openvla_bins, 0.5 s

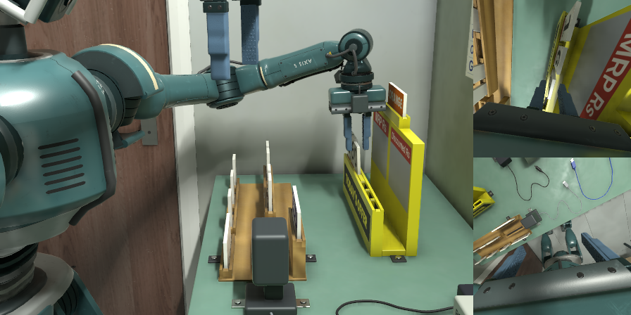R 0 -116 696, 3 95 30, -29 29 -91, 110. L 256 -29 1229, 7 95 29, 100 -6 -5, 24. Base. Camera 495, -3 -95 -30

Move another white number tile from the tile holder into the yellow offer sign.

128 128 128 128 128 128 255 113 106 128 128 128 129 56 128 128 128
